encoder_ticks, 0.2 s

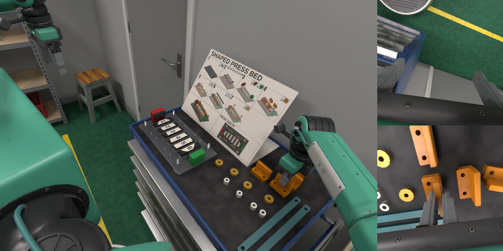R joints 90 55 -95 93 -90 86 -41, 620 -355 52, -1 0 -100, 98 -20 -1, 8. L joints 27 107 6 137 125 -100 47, 298 379 276, 0 0 -100, 0 100 0, 110. Torso joints 693. Base. Camera 108 -388 593, 58 50 -64, 69 -73 5
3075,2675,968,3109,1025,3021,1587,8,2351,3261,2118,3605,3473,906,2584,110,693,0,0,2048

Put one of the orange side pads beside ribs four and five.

3114,2669,976,3130,1050,3059,1613,0,2357,3256,2111,3608,3468,905,2586,110,696,0,0,2048
